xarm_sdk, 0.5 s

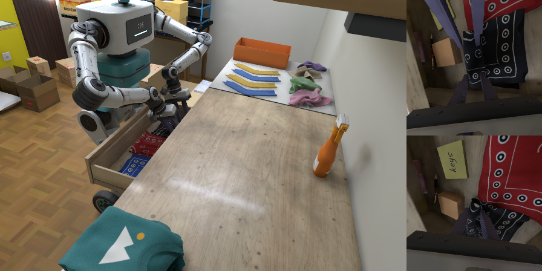R 382 -91 732, 36 38 -85, -92 -2 -39, 34. L 380 10 730, 40 -7 -92, -92 -1 -40, 34. Base. Camera 803 -1044 1466, -24 78 -58, 93 35 9
right.set_servo_cartesian([381.7, -91.2, 731.9, -155.3, 20.0, -79.9])
right.set_gripper_position(223)
left.set_servo_cartesian([380.2, 10.3, 730.1, -156.6, -4.2, -90.9])
left.set_gripper_position(223)
base.move(0.0, 0.0, 0.0)

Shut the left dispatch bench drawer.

right.set_servo_cartesian([368.5, -93.8, 762.9, -155.8, 20.1, -80.1])
left.set_servo_cartesian([368.5, 8.9, 759.9, -157.7, -4.2, -90.8])
base.move(-0.1, 0.0, 0.0)
